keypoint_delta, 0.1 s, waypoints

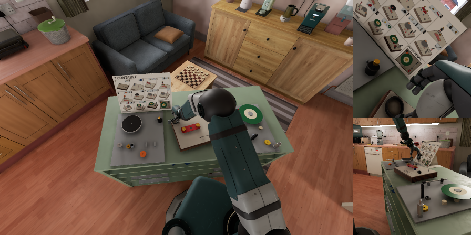R -5 832 520, -4 100 -1, -28 0 96, 50, tips 15 13 124, 24 79 126, 6 78 126. Base. Head 32 58. Camera 943, 0 85 53, 100 0 0

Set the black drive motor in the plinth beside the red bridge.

R429510519505500512499500492t501504500i500497500m500498499 B500500500 E501500
